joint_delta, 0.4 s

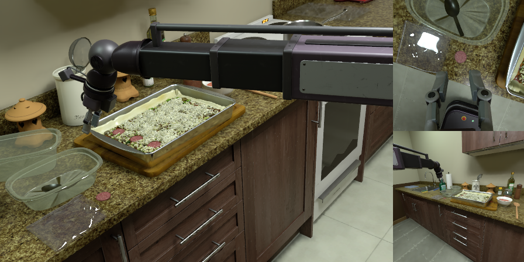R joints -20 118 136 0 -65 0, 813 284 1130, 39 15 -91, 35 -94 0, 26. Torso joints 807. Camera -44 785 1608, 62 -62 -48, -74 -67 -9

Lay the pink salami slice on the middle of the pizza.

R500499499500509500500 T452
